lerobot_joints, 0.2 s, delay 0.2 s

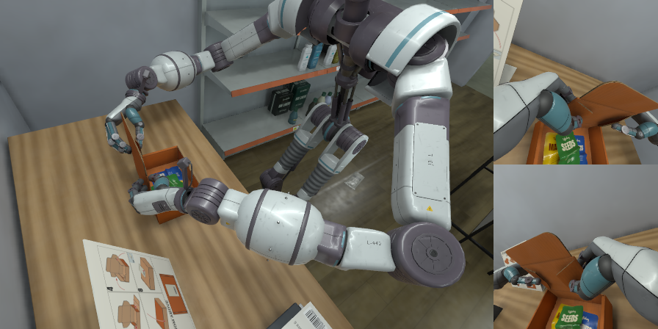R joints 39 45 -24 103 84 -42 35, 709 -161 947, -4 87 -50, 100 3 -3, 12, tips 22 43 151, 30 76 154, 6 76 153. L joints 75 47 -75 102 71 -27 83, 717 -3 944, -13 -89 -43, -95 -1 32, 13, tips 22 -43 151, 29 -75 153, 6 -77 154. Torso joints 503. Base. Camera 804 499 1562, -46 -51 -73, -83 54 14
{"right_j1.pos": 39.1, "right_j2.pos": 44.8, "right_j3.pos": -24.4, "right_j4.pos": 102.5, "right_j5.pos": 83.6, "right_j6.pos": -41.9, "right_j7.pos": 34.5, "right_grip.pos": 10, "right_thumb_x.pos": 22.2, "right_thumb_y.pos": 43.4, "right_thumb_z.pos": 151.1, "right_index_x.pos": 30.1, "right_index_y.pos": 76.2, "right_index_z.pos": 154.0, "right_middle_x.pos": 6.0, "right_middle_y.pos": 76.2, "right_middle_z.pos": 153.4, "left_j1.pos": 74.9, "left_j2.pos": 46.7, "left_j3.pos": -74.6, "left_j4.pos": 102.3, "left_j5.pos": 70.9, "left_j6.pos": -27.0, "left_j7.pos": 82.8, "left_grip.pos": 11, "left_thumb_x.pos": 22.1, "left_thumb_y.pos": -43.0, "left_thumb_z.pos": 151.5, "left_index_x.pos": 29.4, "left_index_y.pos": -75.0, "left_index_z.pos": 153.2, "left_middle_x.pos": 6.0, "left_middle_y.pos": -77.1, "left_middle_z.pos": 153.6, "t1.pos": 502.6, "forward.pos": 0.0, "left.pos": 0.0, "turn_left.pos": 0.0}

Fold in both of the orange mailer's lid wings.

{"right_j1.pos": 38.4, "right_j2.pos": 46.8, "right_j3.pos": -23.7, "right_j4.pos": 101.9, "right_j5.pos": 87.2, "right_j6.pos": -41.7, "right_j7.pos": 31.7, "right_grip.pos": 48, "right_thumb_x.pos": 21.2, "right_thumb_y.pos": 13.9, "right_thumb_z.pos": 152.5, "right_index_x.pos": 29.7, "right_index_y.pos": 96.1, "right_index_z.pos": 154.3, "right_middle_x.pos": 6.0, "right_middle_y.pos": 93.9, "right_middle_z.pos": 154.3, "left_j1.pos": 76.7, "left_j2.pos": 46.0, "left_j3.pos": -75.4, "left_j4.pos": 99.3, "left_j5.pos": 84.7, "left_j6.pos": -31.0, "left_j7.pos": 81.1, "left_grip.pos": 49, "left_thumb_x.pos": 21.3, "left_thumb_y.pos": -13.7, "left_thumb_z.pos": 152.7, "left_index_x.pos": 29.4, "left_index_y.pos": -95.6, "left_index_z.pos": 154.8, "left_middle_x.pos": 6.0, "left_middle_y.pos": -96.0, "left_middle_z.pos": 154.6, "t1.pos": 502.5, "forward.pos": 0.1, "left.pos": -0.1, "turn_left.pos": 0.0}
